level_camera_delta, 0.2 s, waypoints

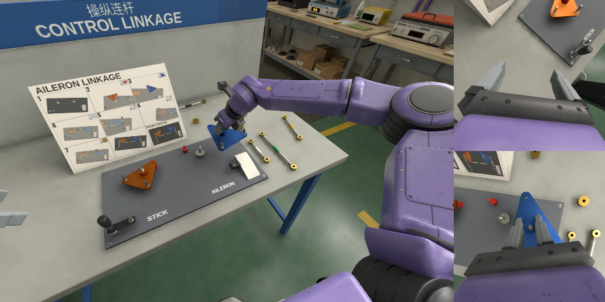R -20 430 528, -36 86 36, 70 0 71, 26. L -497 394 207, 28 85 45, 85 0 -53, 94. Base. Head -20 46. Camera 543, 0 72 70, 100 0 0

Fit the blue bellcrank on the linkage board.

R440500470500460500474 L500499500 B500500501
